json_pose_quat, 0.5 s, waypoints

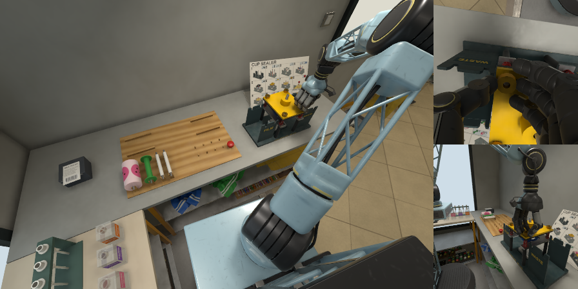R 573 -530 224, 0 0 -100, -16 99 0, 23, tips 0 -23 176, 30 17 177, 0 24 178, -30 17 177. Base. Head -19 53. Camera 10 178 889, 57 -20 -80, -33 -94 0
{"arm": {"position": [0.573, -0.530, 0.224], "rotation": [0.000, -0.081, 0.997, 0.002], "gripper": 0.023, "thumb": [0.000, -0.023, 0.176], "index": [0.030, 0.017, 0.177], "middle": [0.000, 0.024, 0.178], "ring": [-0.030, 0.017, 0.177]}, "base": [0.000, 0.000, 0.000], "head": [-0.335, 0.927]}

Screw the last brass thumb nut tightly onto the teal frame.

{"arm": {"position": [0.572, -0.529, 0.223], "rotation": [-0.004, 0.392, 0.920, 0.002], "gripper": 0.008, "thumb": [0.000, -0.014, 0.173], "index": [0.030, 0.016, 0.177], "middle": [0.000, 0.015, 0.176], "ring": [-0.030, 0.016, 0.177]}}
